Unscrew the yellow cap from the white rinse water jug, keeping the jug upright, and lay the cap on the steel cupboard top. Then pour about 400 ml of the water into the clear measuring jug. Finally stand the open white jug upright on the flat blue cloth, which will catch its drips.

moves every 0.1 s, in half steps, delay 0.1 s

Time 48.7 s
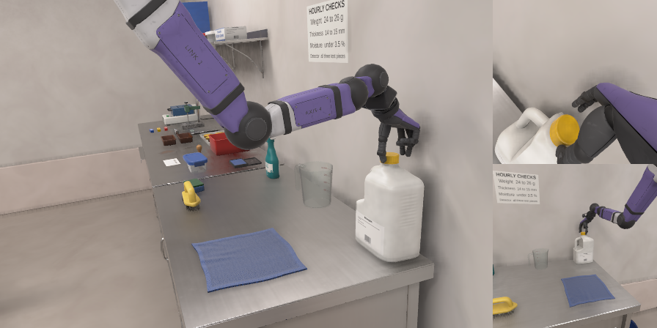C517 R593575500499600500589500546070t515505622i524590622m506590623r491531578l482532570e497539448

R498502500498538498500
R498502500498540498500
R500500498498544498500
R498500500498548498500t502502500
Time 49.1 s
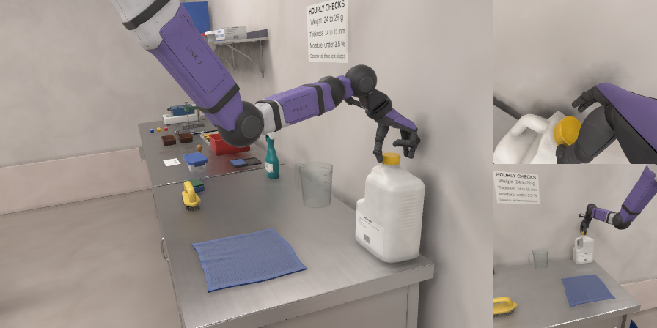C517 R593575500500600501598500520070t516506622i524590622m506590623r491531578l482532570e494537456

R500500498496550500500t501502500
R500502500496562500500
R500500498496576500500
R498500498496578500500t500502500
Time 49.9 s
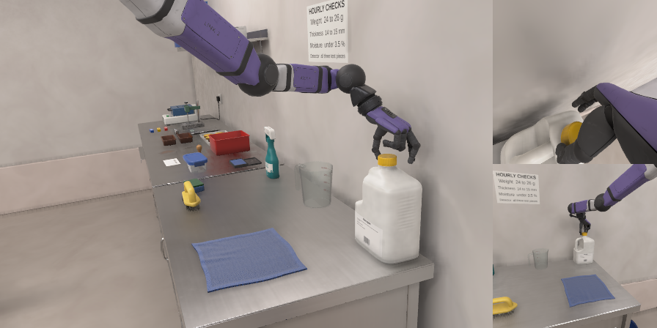C517 R593576499500600501579500439068t516507622i524590622m506590623r491531578l482532570e507512482

R498500498498504500500t499498500
hold
R500500500
R498502500500498500500
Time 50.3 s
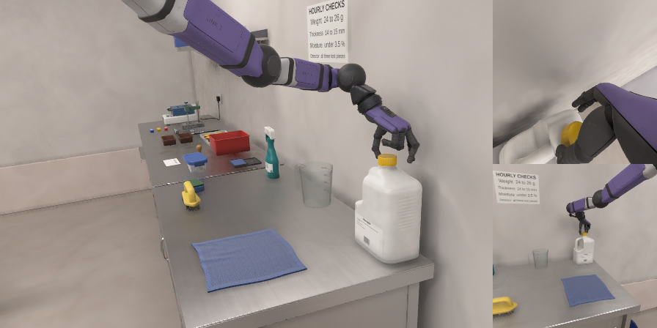C517 R593576499500600500578500437070t515505622i524590622m506590623r491531578l482532570e507511482

R496500498500496500500
R492500497500490502500
R488500497500486502500
R486502497500480500500
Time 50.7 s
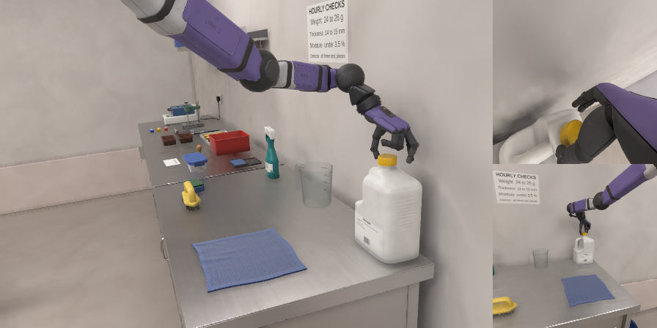C517 R591576499500600500581500442070t515505622i524590622m506590623r491531578l482532570e505515480

R488502497500476500500
R490502495500474500500
R492498497500474500500
R492500497500478500500
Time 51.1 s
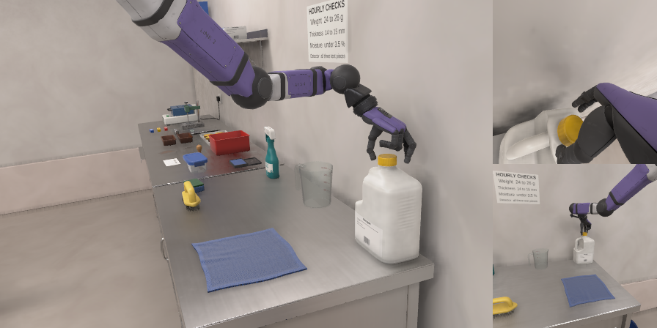C517 R589576498500600500590500457070t515505622i524590622m506590623r491531578l482532570e500524475

R496500498500484500500
R498502498500492500500
R500500500500496500500
hold
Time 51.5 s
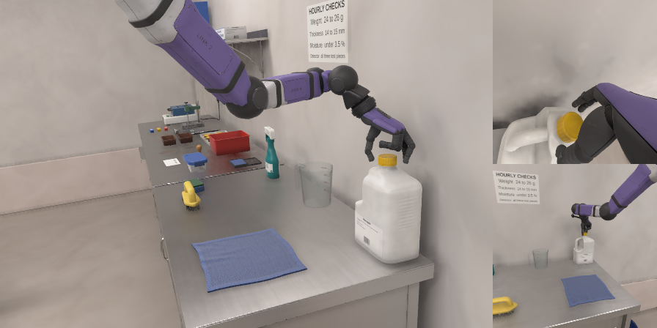C517 R588576498500600500593500464070t515505622i524590622m506590623r491531578l482532570e498527472

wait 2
R498500500t500504500i500493500m500496500
Rt500505500i500492500m500495500
Ri500492500m500495500
Rt500503500i500492500m500495500
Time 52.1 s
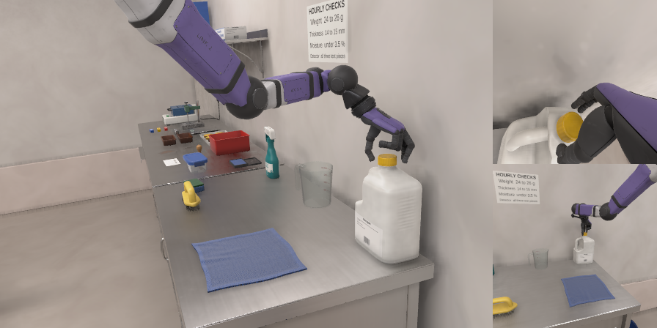C517 R588576498500600500594500465061t515509622i524583623m506586623r491531578l482532570e498527472

Ri500493500m500495500
Rt500502500i500494500m500495500
Rt500503500i500495500m500495500
Rt500504500i500496500m500495500
